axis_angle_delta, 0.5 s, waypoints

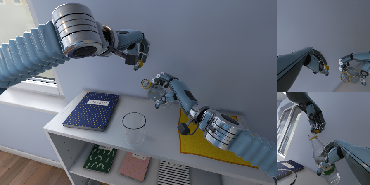R 553 74 137, 25 67 -70, 75 32 58, 60, tips 16 49 129, 25 124 127, 6 126 127, -11 125 122, -27 122 106. L 540 140 262, 31 -3 -95, -93 19 -31, 23, tips 15 -72 128, 25 -109 128, 7 -113 128, -11 -105 123, -28 -108 106. Camera 107 23 443, 80 21 -56, 26 -97 0

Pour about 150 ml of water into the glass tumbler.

right position: -0.6 0.2 -2.8; rotation: -0.49 -0.87 0.00 21.3; gripper: 4.5; thumb: 0.0 1.5 0.0; index: -0.1 -1.4 -0.1; middle: 0.0 -0.9 -0.1; ring: 0.0 -0.3 0.0; little: 0.0 0.0 0.0
left position: -0.1 0.0 0.0; rotation: 0.15 0.39 -0.91 0.5; gripper: 0.8; thumb: 0.1 -1.2 -0.4; index: -0.1 0.8 -0.1; middle: -0.1 0.9 -0.2; ring: 0.0 0.0 0.0; little: 0.0 -0.1 0.0
